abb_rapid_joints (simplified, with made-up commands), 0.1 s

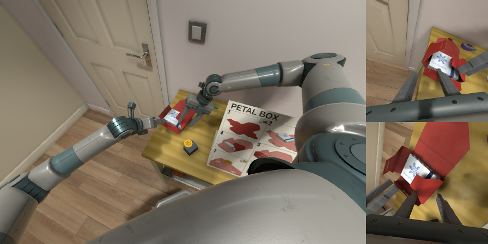R joints 73 58 -99 117 -98 49 82, 503 -202 45, 6 45 -89, -41 -80 -43, 59. L joints 45 27 -72 115 -148 61 62, 562 -61 44, 41 -55 -72, -42 -82 39, 60. Torso joints 708. Base. Head -22 55. Camera 121 -28 660, 52 -21 -83, -38 -93 0
T_ROB_R: MoveAbsJ [72.9,58.4,-99.1,117.5,-97.8,48.7,82.1], v10, fine, tool0;
T_ROB_R: g_MoveTo 58.7;
T_ROB_L: MoveAbsJ [45.1,26.7,-72.1,115.1,-147.7,61.4,62.3], v10, fine, tool0;
T_ROB_L: g_MoveTo 59.6;
Set_torso [708.4];
Set_base [0.0,0.0,0.0];
Set_head [-22.3,55.5];

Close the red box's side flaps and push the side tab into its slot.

T_ROB_R: MoveAbsJ [72.6,59.5,-98.7,117.5,-96.0,48.1,82.9], v50, fine, tool0;
T_ROB_L: MoveAbsJ [47.8,28.5,-72.9,115.5,-143.2,59.8,59.8], v150, fine, tool0;
T_ROB_L: g_MoveTo 59.7;
Set_base [0.1,0.0,0.0];
Set_head [-22.2,55.3];
